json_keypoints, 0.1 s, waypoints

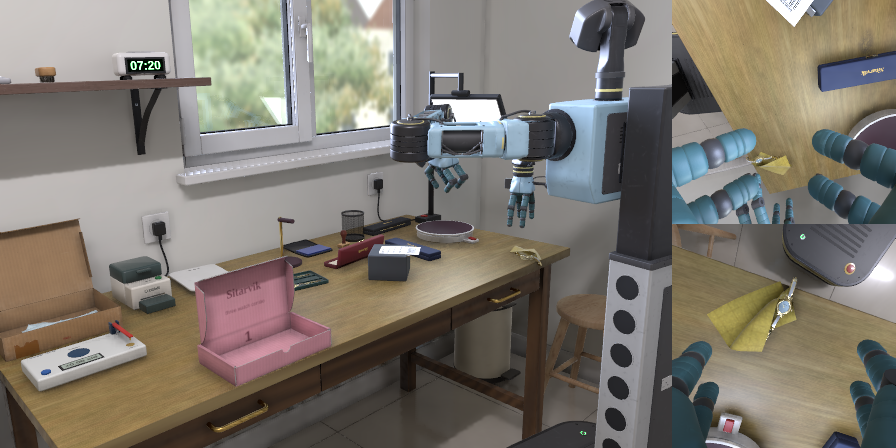R 380 -77 127, 0 1 -100, -50 87 1, 110, tips 18 -63 131, 19 64 131, -19 63 131, -19 -63 131. L 424 181 241, 6 -22 -97, 99 -7 8, 35, tips 19 25 110, 19 -26 110, -19 -26 110, -19 25 110. Base. Camera -896 1318 584, 84 -48 -25, -51 -86 -3
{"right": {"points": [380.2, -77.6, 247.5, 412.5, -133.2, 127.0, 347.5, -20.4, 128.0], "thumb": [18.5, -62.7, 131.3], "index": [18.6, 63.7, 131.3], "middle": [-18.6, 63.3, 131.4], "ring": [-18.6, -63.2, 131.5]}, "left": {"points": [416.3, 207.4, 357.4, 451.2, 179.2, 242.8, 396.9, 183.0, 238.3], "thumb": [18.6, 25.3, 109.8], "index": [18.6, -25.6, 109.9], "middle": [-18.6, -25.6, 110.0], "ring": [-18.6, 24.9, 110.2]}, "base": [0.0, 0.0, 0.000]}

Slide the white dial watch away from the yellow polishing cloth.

{"right": {"points": [383.9, -89.2, 245.9, 406.5, -132.6, 122.9, 353.1, -34.5, 129.4], "thumb": [18.5, -53.6, 130.9], "index": [18.6, 54.2, 131.0], "middle": [-18.6, 53.8, 131.1], "ring": [-18.6, -53.6, 131.2]}, "left": {"points": [416.4, 206.5, 357.6, 448.8, 178.5, 242.7, 399.3, 182.1, 238.7], "thumb": [18.6, 22.2, 109.5], "index": [18.6, -23.3, 108.6], "middle": [-18.6, -23.3, 108.6], "ring": [-18.6, 18.4, 108.8]}, "base": [0.0, -0.1, 0.000]}
